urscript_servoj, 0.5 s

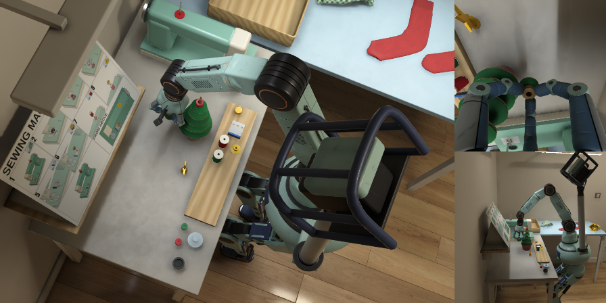R joints 7 17 113 2 37 29, 430 -52 115, 5 -1 -100, 80 -60 5, 16, tips 0 -19 132, 13 8 132, -12 7 132. Torso joints 227. Base. Camera 233 579 1637, -1 -36 -93, -93 -35 14
servoj([0.1155, 0.3016, 1.9719, 0.0295, 0.6453, 0.5096])
rq_move(226)
set_thumb([0.000, -0.019, 0.132])
set_index([0.013, 0.008, 0.132])
set_middle([-0.012, 0.007, 0.132])
set_torso([0.227])
set_base([0.000, 0.000, 0.0000])

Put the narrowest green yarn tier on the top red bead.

servoj([0.1610, 0.0805, 1.9063, 0.0327, 0.9621, 0.4570])
rq_move(253)
set_thumb([0.000, -0.012, 0.128])
set_index([0.005, 0.002, 0.126])
set_middle([-0.004, 0.001, 0.126])
